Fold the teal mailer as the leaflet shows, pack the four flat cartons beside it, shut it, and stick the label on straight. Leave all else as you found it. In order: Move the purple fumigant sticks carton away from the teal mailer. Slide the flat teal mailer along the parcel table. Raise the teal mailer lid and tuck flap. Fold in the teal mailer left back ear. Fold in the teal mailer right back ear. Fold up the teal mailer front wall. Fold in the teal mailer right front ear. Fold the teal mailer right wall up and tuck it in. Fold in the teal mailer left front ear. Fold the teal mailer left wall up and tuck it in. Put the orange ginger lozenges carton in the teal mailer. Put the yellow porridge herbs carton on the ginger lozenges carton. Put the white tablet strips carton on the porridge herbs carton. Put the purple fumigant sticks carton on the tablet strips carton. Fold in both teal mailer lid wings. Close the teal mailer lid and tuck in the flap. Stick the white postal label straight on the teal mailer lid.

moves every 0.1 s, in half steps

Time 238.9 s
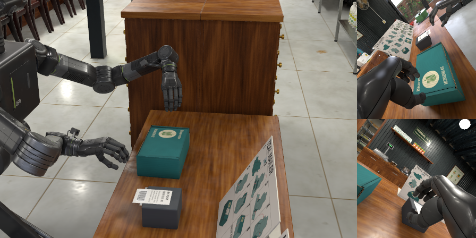C526 R452706584573568490567427490040t515520624i521574625m504576625r488575622l473577609e403662518 L490696675502596474491526596038t515480624i521426625m504426626r488425622l473423609e420684721

R491518384495498468500t500508499i500495499m500499500r500497500l500497500e374538405
R492518383494498465500t500501500i500498500m500498500
R492516390495496468500t500504500i500497500m500498500
R494510427497496478500t501514497i500492499m500495499l500499500
Rt500499500i500501500m500497500e469500484
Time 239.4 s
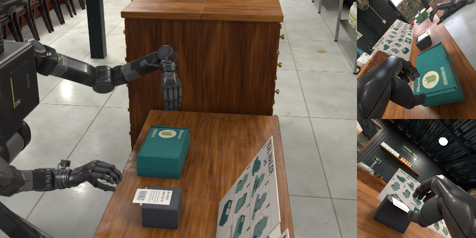C526 R451710559587548490548412495030t515526624i521569625m504574625r488572622l473574609e379666501 L490696675502596474491526596039t515480625i521426625m504426626r488425622l473423609e420684721

R498498496i500502500
Ri500505501
Rt500496501
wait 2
L499498502
hold
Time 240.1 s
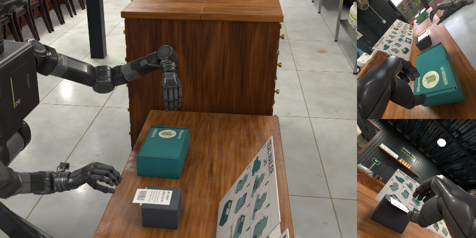C526 R451710558588547490547412495034t515522624i521571626m504571625r488572622l473574609e378667501 L490696675502596474491526596039t515480625i521426625m504426626r488425622l473423609e420684721

hold
hold
R521516499500502500500t500501500i500499500r500498500l500499500
R544532496t500502500i500498500m500498500r500497500l500498500
R558542494t500504499i500497499m500499500
R555538495t500502500i500497500m500499500r500498500l500498500
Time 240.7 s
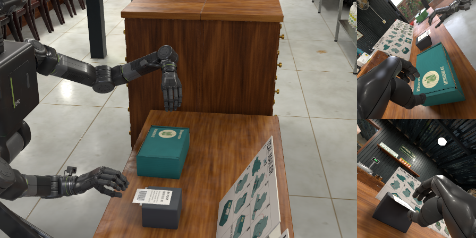C526 R458715558587547489547412495031t515524624i521570625m504570625r488570622l473572609e381669504 L490696675502596474491526596039t515480625i521426625m504426626r488425622l473423609e420684721

R546524496t500502500l500498500e530510521
R541512496t500506499i500497500m500499500r500495500l500495500e526502515
R535502497t500503500i500497500m500496500r500495500e520498510
R530502498t500503500i500495500r500495500l500495500e513500510
R518498496t500502501i500496500m500496500r500495500l500495500
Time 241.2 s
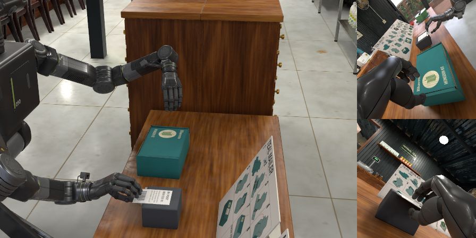C526 R468719557587547489547412495022t515529624i521565625m504567625r488564622l473567609e386670507 L490696675502596474491526596039t515480625i521426625m504426626r488425622l473423609e420684721

R507498498t500503500i500495500m500496500r500495500l500495500
Rt500503500i500495500m500496500r500494500l500495500
Rt500504500i500495500m500496500r500494500l500495500
Rt500504500i500495500m500496500r500494500l500495500
Rt500504500i500495500m500496500r500494500l500495500
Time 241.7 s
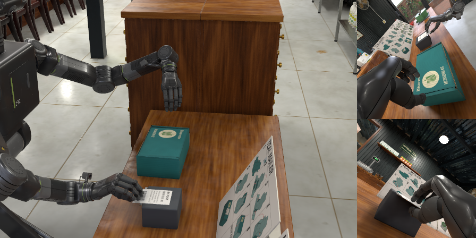C526 R469719556587547489547412494011t515534624i521558625m504561625r488556622l473559609e387670507 L490696675502596474491526596039t515480625i521426625m504426626r488425622l473423609e420684721

Rt500504500i500495500m500496500r500495500l500495500
Rt500504500i500496500m500495500l500495500
Rt500504500i500500499m500495500r500500499
Rt499504500m500495500r500500499
Rt499500500m500495500
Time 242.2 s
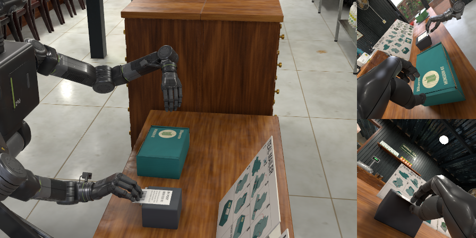C526 R469718556587547489547412495002t515538625i521556625m504555625r487553622l473553609e387670507 L490696675502596474491526596039t515480625i521426625m504426626r488425622l473423609e420684721

Rt500503499i500497500m500500499l500498500
Rt501509497i500494499m500498498r500499499
Rt502514495i499492498m500497498r500498499
Rt502514495i499492497m500496498
Ri499491497
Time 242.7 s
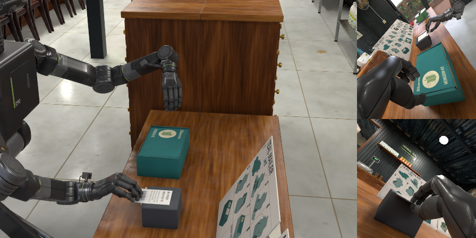C526 R469718556588547489547412495000t515541624i521555626m504555625r487553621l473551609e387670507 L490696675502596474491526596039t515480625i521426625m504426626r488425622l473423609e420684721

Rt501511496m500495498
R496498499r501498499
R492490501
R486484502
R480476502
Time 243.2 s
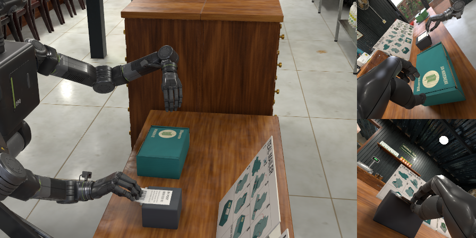C526 R468717557587547489547412495000t515541624i521554626m504554625r488553621l473551609e386669507 L490696675502596474490526596039t515480625i521426625m504426626r488425622l473423609e420684721

R478470503t502511496i499491496r500499500l500499500
R480464500
R484464501
R484464501e491482488
R486460502501500498500e493480489
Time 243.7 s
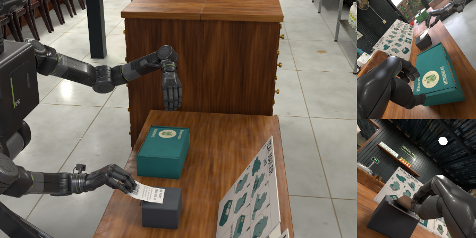C526 R464710557587548489547412494000t515542623i520553625m504553625r488552621l473550609e383666503 L490696675502596474491526596039t515480625i521426625m504426626r488425622l473423609e420684721

R486454502e490478487
R487444500e485474486
R489436501
R493430499
R493428502
